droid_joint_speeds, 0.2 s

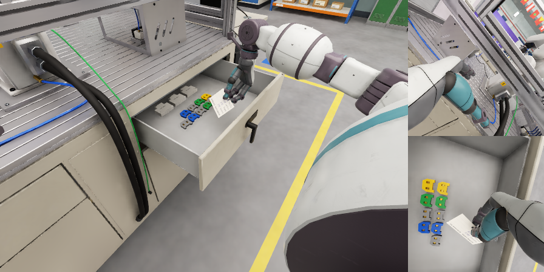R joints 27 72 19 87 83 -99 105, 576 -694 708, 22 70 -68, -32 -60 -73, 0, tips 22 47 153, 30 64 154, 6 64 154. L joints 63 15 -29 143 -3 -84 113, 674 -4 976, 61 -77 -19, -77 -63 9, 119, tips 21 13 152, 30 -130 154, 6 -130 154. Torso joints 244. Camera 237 -65 1192, 42 -57 -71, -81 -59 0

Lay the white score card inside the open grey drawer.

[0.30, 0.08, -0.71, -0.17, -0.12, 0.14, -0.50, 1.00, 0.000, 0.000, 0.000, 0.000, 0.000, 0.000, 0.000, 0.000, 0.000, 0.00, 0.00, 0.00, 0.00, 0.00, 0.00, 0.00, 0.00, 0.000, 0.000, 0.000, 0.000, 0.000, 0.000, 0.000, 0.000, 0.000, 0.000]
